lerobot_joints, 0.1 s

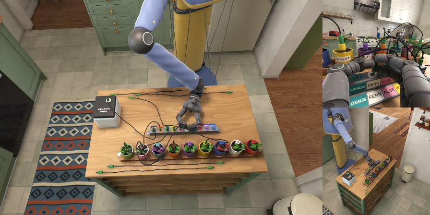R joints 74 43 -129 98 -37 -106 -94, 793 -496 958, 76 -65 -4, -65 -76 1, 1, tips 0 -16 159, 15 5 160, -15 10 160. Torso joints 912. Base. Camera 1235 -768 2071, -48 15 -87, 37 93 -4
{"j1.pos": 74.3, "j2.pos": 43.4, "j3.pos": -129.3, "j4.pos": 98.0, "j5.pos": -37.0, "j6.pos": -105.7, "j7.pos": -94.3, "grip.pos": 1, "thumb_x.pos": 0.0, "thumb_y.pos": -15.6, "thumb_z.pos": 158.7, "index_x.pos": 15.2, "index_y.pos": 5.4, "index_z.pos": 160.1, "middle_x.pos": -15.2, "middle_y.pos": 10.5, "middle_z.pos": 159.9, "t1.pos": 912.0, "forward.pos": 0.0, "left.pos": 0.0, "turn_left.pos": 0.0}

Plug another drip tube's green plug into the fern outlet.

{"j1.pos": 73.9, "j2.pos": 43.7, "j3.pos": -129.0, "j4.pos": 98.8, "j5.pos": -36.9, "j6.pos": -106.7, "j7.pos": -94.5, "grip.pos": 0, "thumb_x.pos": 0.0, "thumb_y.pos": 7.0, "thumb_z.pos": 142.3, "index_x.pos": 15.2, "index_y.pos": -13.4, "index_z.pos": 147.1, "middle_x.pos": -15.2, "middle_y.pos": -9.1, "middle_z.pos": 147.6, "t1.pos": 912.1, "forward.pos": 0.0, "left.pos": 0.0, "turn_left.pos": 0.0}
